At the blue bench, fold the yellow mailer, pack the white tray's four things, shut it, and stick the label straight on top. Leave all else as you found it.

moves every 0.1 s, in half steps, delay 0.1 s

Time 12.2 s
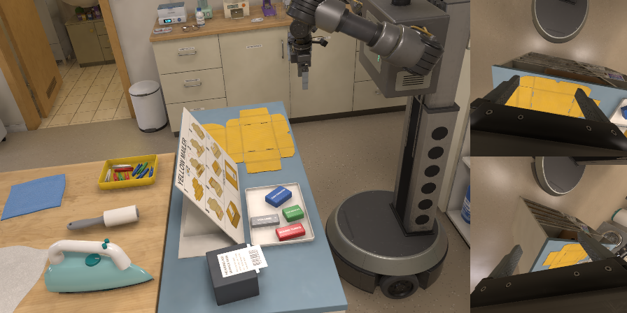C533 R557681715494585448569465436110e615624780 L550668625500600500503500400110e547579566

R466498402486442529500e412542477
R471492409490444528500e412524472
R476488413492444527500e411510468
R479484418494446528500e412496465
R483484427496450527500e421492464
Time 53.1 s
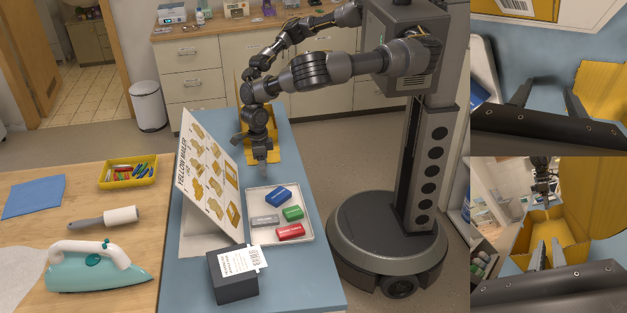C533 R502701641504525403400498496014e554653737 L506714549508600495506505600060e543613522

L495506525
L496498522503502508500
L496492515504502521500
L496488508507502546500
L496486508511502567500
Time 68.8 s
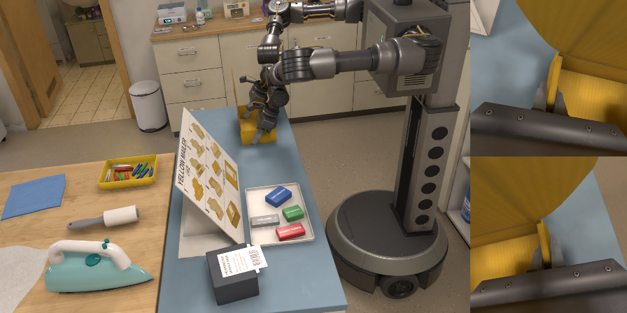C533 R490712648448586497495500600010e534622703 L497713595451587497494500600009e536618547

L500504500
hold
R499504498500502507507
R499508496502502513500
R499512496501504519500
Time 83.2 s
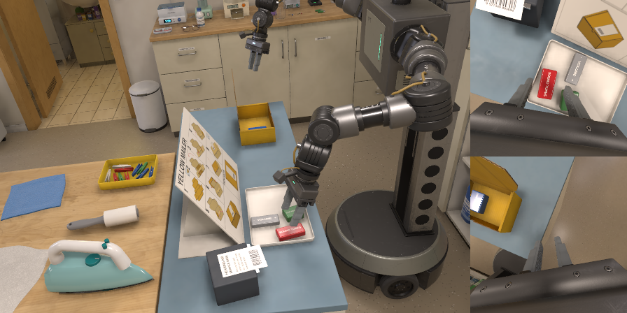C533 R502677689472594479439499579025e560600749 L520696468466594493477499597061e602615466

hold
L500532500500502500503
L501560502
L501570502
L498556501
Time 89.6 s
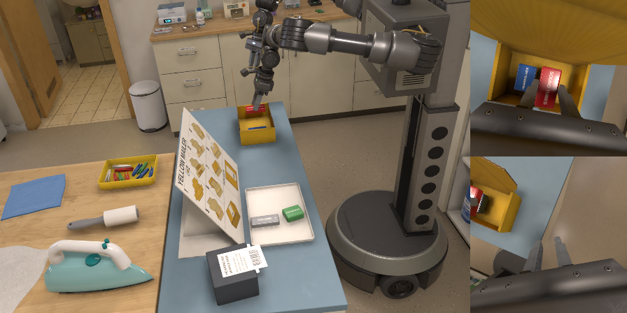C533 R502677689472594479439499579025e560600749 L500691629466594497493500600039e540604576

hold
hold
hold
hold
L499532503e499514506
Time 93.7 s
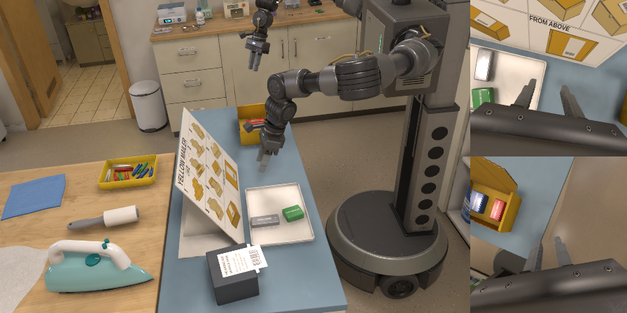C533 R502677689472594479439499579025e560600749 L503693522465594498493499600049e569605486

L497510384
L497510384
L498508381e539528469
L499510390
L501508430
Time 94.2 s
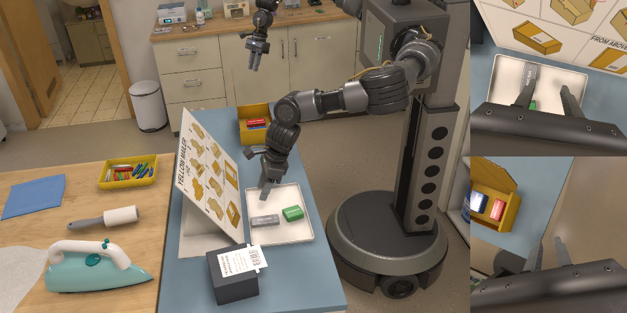C533 R502677689472594479439499579025e560600749 L502695491465594498493499600049e581610476

L499502477498498501500
hold
hold
hold
L502500499
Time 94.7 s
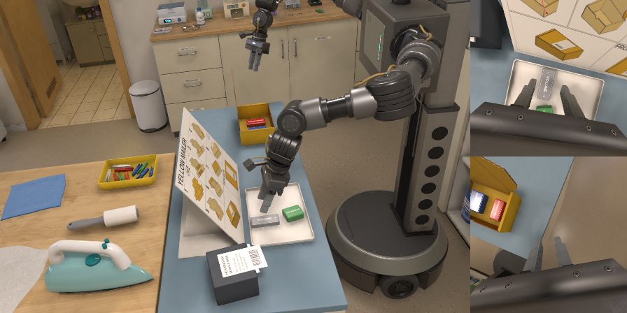C533 R502677689472594479439499579025e560600749 L502696482465594497492500600049e584612474

L501500497
L501500497
hold
hold
hold
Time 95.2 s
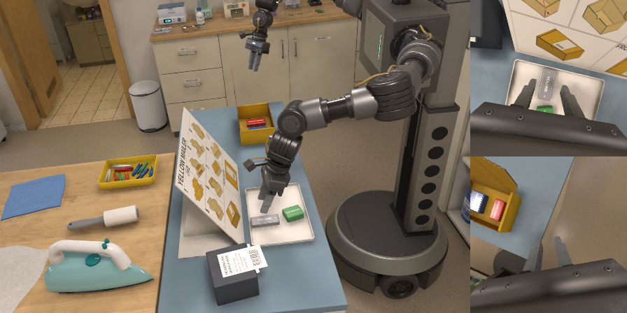C533 R502677689472594479439499579025e560600749 L502696482465594497492500600049e584612474

L499536503500504500511
L496572505500506500500
L498582504
L498564501500502500500
L500538500
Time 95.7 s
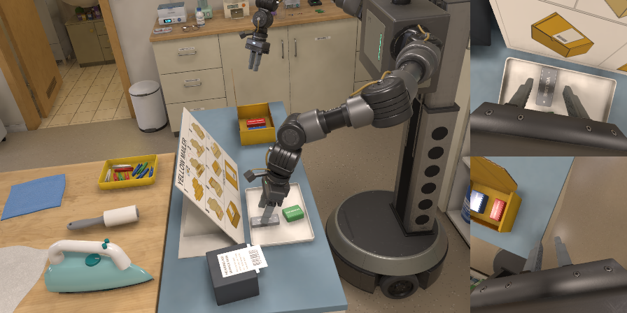C533 R502677689472594479439499579025e560600749 L502708483465594498495500600060e581617475

hold
hold
hold
hold
hold
hold
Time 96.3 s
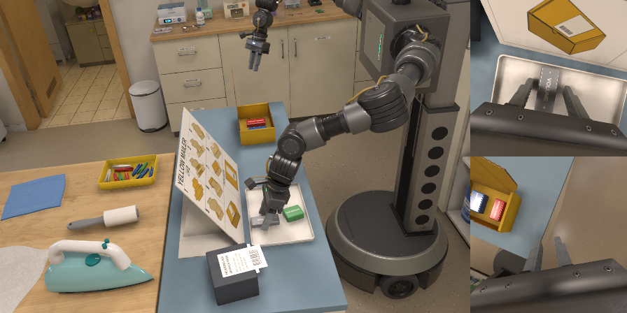C533 R502677689472594479439499579025e560600749 L502713483465594498495500600060e580619475

hold
L501498502
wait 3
L500500500500500500460
L500500500500500500460
L500500500500500500460
L500500500500500500460
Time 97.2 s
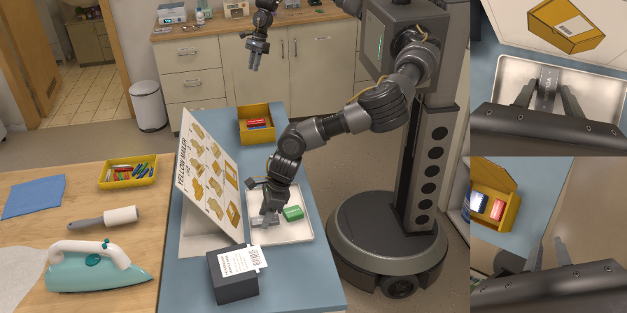C533 R502677689472594479439499579025e560600749 L502712483465594498495500600043e580619475

L500500500500500500490
L500500500500500500490
L500500500500500500490
hold
L500490500
L500474500
L500452500
L501436502
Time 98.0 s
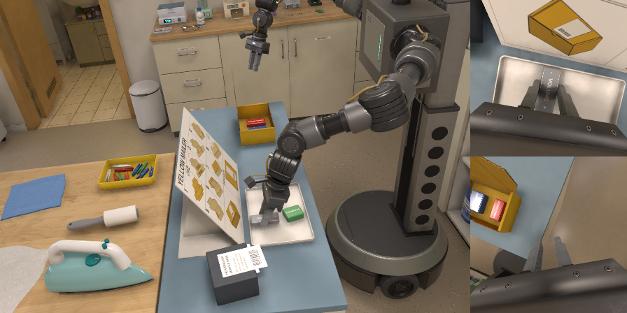C533 R502677689472594479439499579025e560600749 L501710483465594499495500600035e581618475

L501442502
L501470502
hold
hold
hold
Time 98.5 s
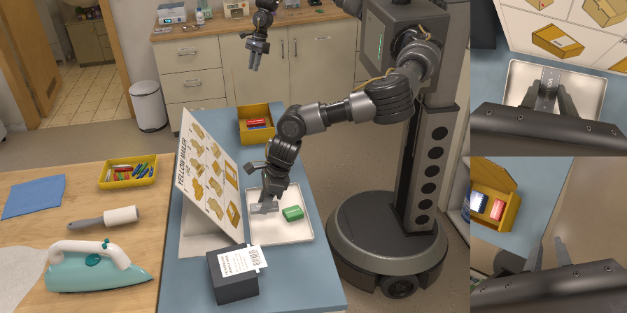C533 R502677689472594479439499579025e560600749 L502700483465594498495500600035e583614474

hold
L502492557e485490510
L503488613e468484521
L502484640e456480532
L504486639
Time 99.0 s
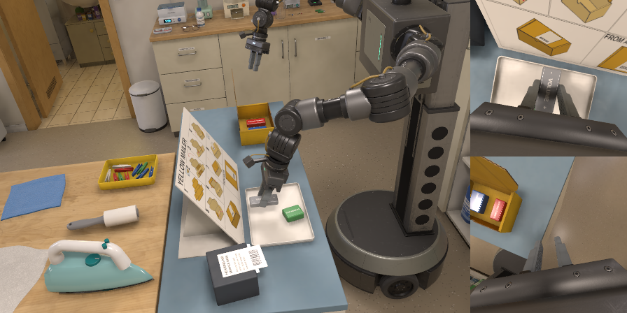C533 R502677689472594479439499579025e560600749 L502699494465594498495500600035e580612476

L504486639
L504488636
L504490636e430480568
L504490636e428480579
L503488642e427478592
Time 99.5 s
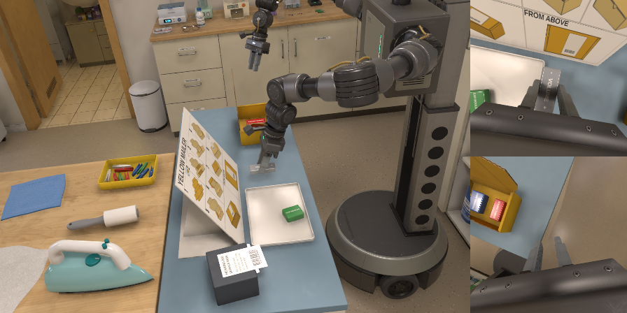C533 R502677689472594479439499579025e560600749 L503696530465594498495500600035e564608489

L504490639
L503490638500498500500
L503492635
L501494631
L499496633
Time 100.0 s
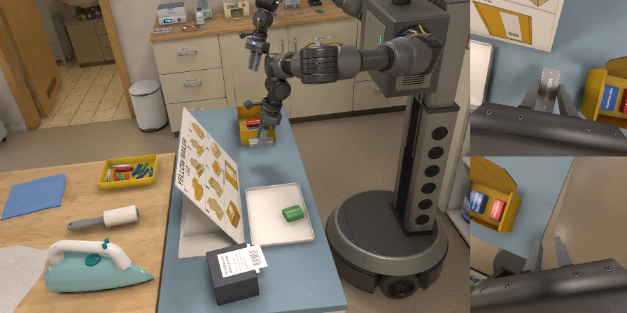C533 R502677689472594479439499579025e560600749 L503693567465594498494500600035e546604516

L495500630e465498621
L493502627e475498622
L491502624
L493502615
L495500573
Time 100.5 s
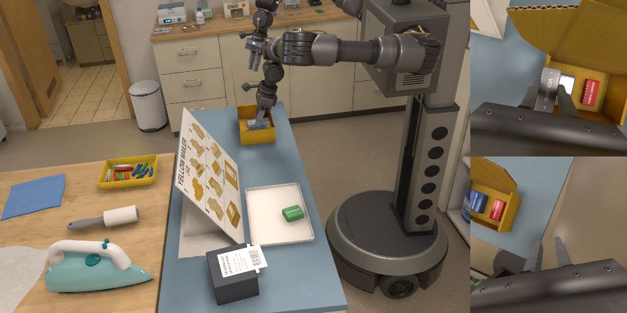C533 R502677689472594479439499579025e560600749 L502693601466594498494500600035e538604549

L499500524
hold
hold
hold
L499536503
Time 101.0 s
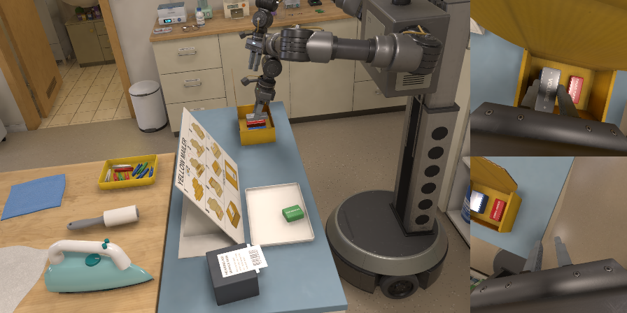C533 R502677689472594479439499579025e560600749 L501693610465594498494500600035e537605558

L499570503
L500574500
L499548498
L501524497
L502506499
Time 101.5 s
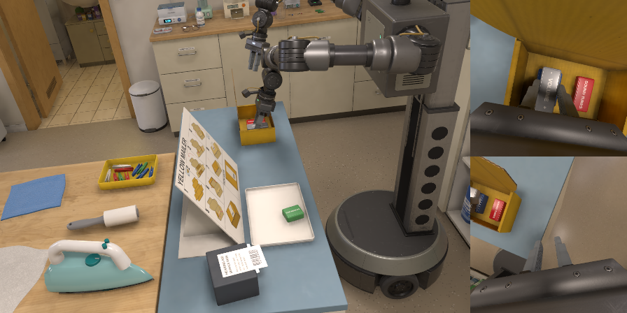C533 R502677689472594479439499579025e560600749 L501706611466594498494500600035e536615559

hold
hold
L500504500500498500510
hold
hold
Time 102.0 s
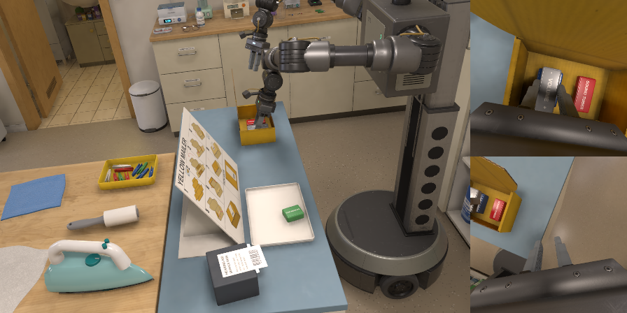C533 R502677689472594479439499579025e560600749 L501707611465594498494500600037e536615559

hold
L502492499
L504456499
L508420494e507436488
L513416477
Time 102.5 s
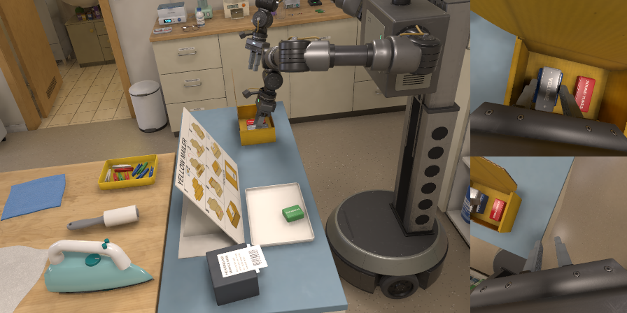C533 R502677689472594479439499579025e560600749 L501704611465594498493500600045e536613559

L517434453500496500500e511438452
L522462414501494497500e515446428
L525484385499492498500e517464402
L526496370500490500500e522482385
L528500369500490500500e529490380
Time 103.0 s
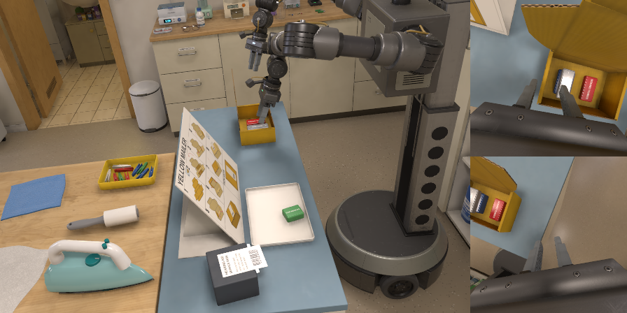C533 R502677689472594479439500579025e560600749 L506689594465594496490500599045e540598543

L525502371499492498500
L523504372499492498500
L520508371500492500500
L520510371500492500500
L519508372499494498500e566512394
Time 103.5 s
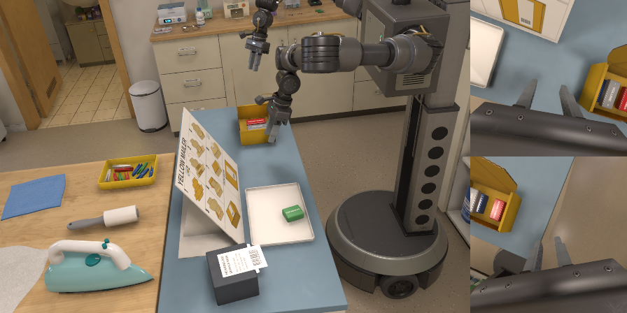C533 R502677689472594479439499579025e560600749 L512690560466594494482500598045e550599512

L519508372499494498500e572522399
L519508377500494500500e578528405
L519510380500494500500e584528410
L517510381500494500500e587526421
L517512381500492500500e586526431
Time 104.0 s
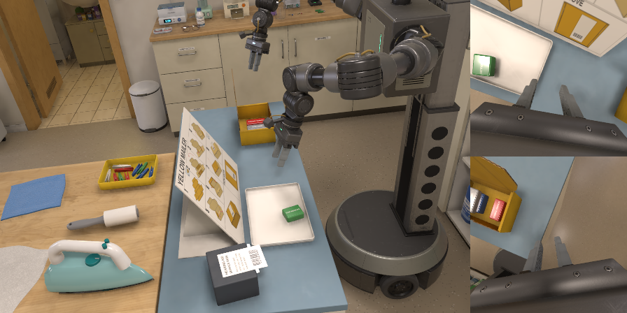C533 R502677689472594479439499579025e560600749 L517692527466594492476500597045e570604485

L517512381498492501500e582520443
L518510382498494501500
L517508385500494500500
L516510394500494500500
L510506431
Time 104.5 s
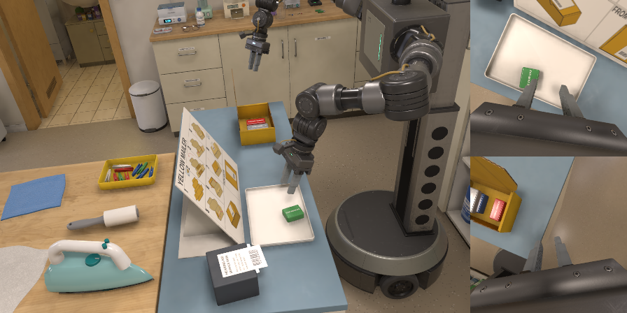C533 R502677689472594479439499579025e560600749 L522695496467594490471500596045e592611470

L503502476
hold
hold
hold
L502536499500500500524
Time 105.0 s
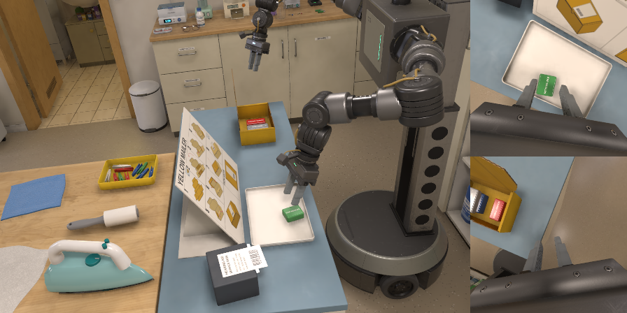C533 R502677689472594479439499579025e560600749 L523696487467594490469500595045e598613467

L502572499
L500580500
L498564501
L500538500
hold
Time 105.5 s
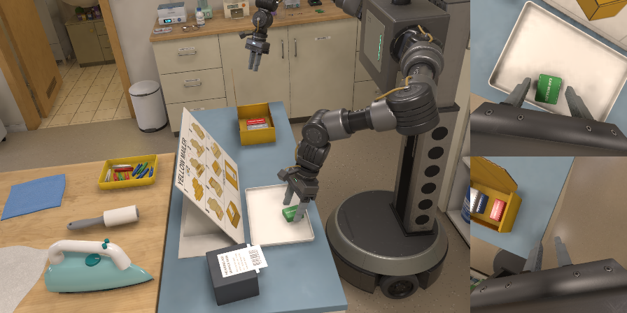C533 R502677689472594479439499579025e560600749 L523711487467594490469500595069e595618468

hold
hold
L500500500500500500460
L500500500500500500460
L500500500500500500460
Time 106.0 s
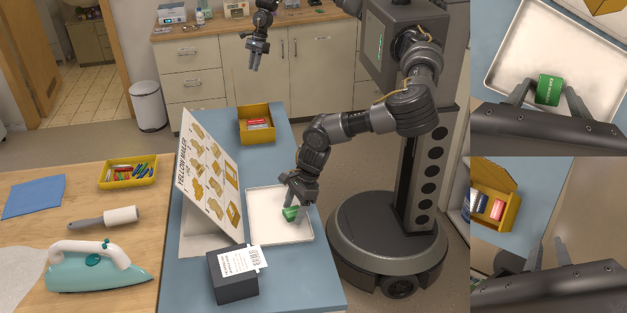C533 R502677689472594479439499579025e560600749 L523712487467594490469500595069e595619468

L500500500500500500460
L500500500500500500460
L501500502500500500490
L501500502500500500490
L500500500500500500490
L500496500
L500482500e498484501
